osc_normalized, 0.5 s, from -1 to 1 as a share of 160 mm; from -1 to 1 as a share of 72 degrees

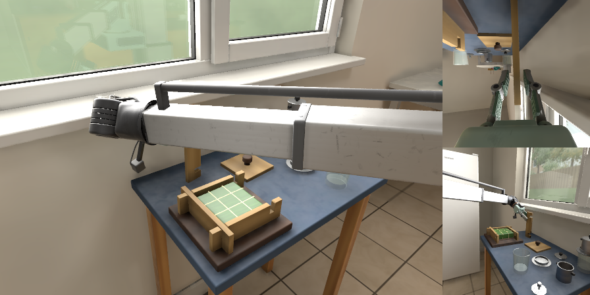R 355 -837 143, -85 -18 -50, 21 -98 0, 28. Base. Camera 695 -236 492, -53 -70 -48, -80 59 2

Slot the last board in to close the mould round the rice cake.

[0.070, 0.015, -0.116, -0.068, 0.305, 0.000, 0.42, 0.000, 0.000, 0.000]
